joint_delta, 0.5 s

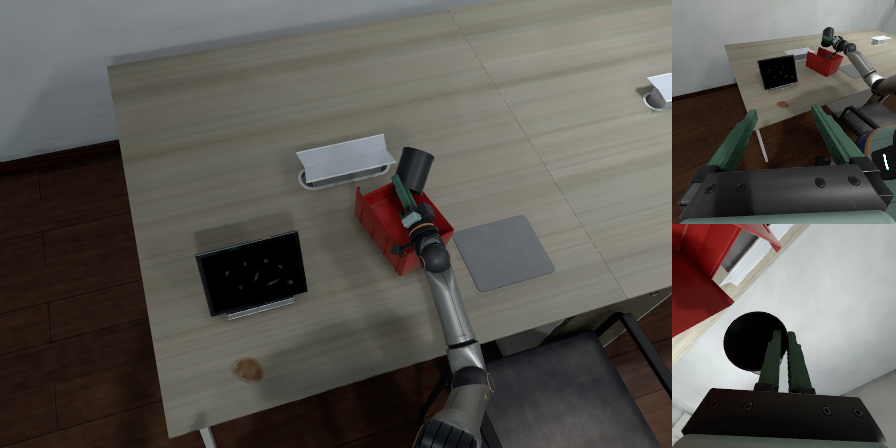R joints -12 43 54 85 -145 22 -133, 369 -805 221, 71 -71 -2, 51 49 71, 8. L joints 50 40 -15 131 -87 76 8, 373 63 348, 29 -87 -40, -92 -36 12, 80. Torso joints 265. Camera 176 49 1372, 20 -49 -85, -89 -46 6

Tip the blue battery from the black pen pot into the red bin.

R494488526579517606547492 L499500501500500500500500
